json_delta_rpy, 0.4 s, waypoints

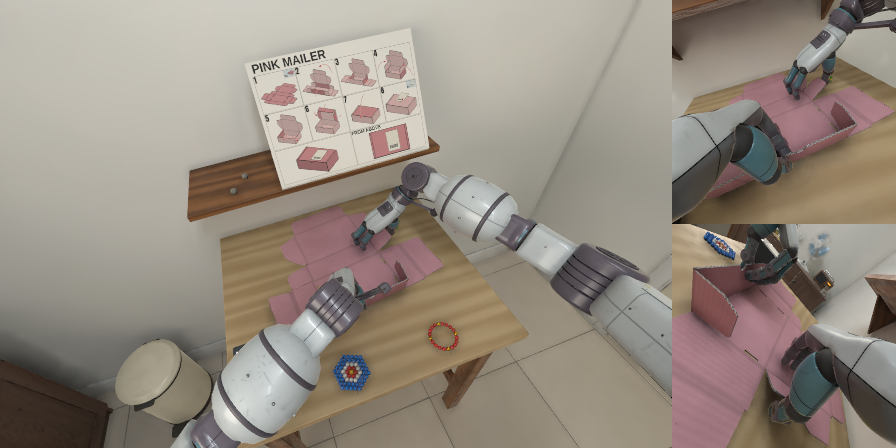R 888 -137 804, 20 10 -97, -11 99 8, 70, tips 21 13 153, 30 104 155, 6 103 154. L 685 -3 834, -4 -31 -95, -100 -4 6, 0, tips 21 -46 152, 29 -63 152, 6 -65 153. Base. Camera 293 122 1551, 68 -16 -71, -33 -94 -11

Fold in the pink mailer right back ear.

{"right": {"position": {"x": -0.6, "y": 11.6, "z": 3.0}, "rotation": {"roll": -5.7, "pitch": -2.1, "yaw": 0.2}, "grip": 0.60, "thumb": {"thumb_x": 2.0, "thumb_y": -2.0, "thumb_z": 1.0}, "index": {"index_x": 0.0, "index_y": 0.4, "index_z": 0.0}, "middle": {"middle_x": 0.0, "middle_y": -0.8, "middle_z": 0.0}}, "left": {"position": {"x": 0.1, "y": -1.4, "z": -9.5}, "rotation": {"roll": 0.2, "pitch": 0.7, "yaw": 0.1}, "thumb": {"thumb_x": 3.3, "thumb_y": -25.0, "thumb_z": -9.7}, "index": {"index_x": 0.2, "index_y": 12.6, "index_z": -6.0}, "middle": {"middle_x": 0.8, "middle_y": 7.2, "middle_z": -3.2}}, "base": {"forward": 0.1, "left": 0.0, "turn_left": 0.0}}
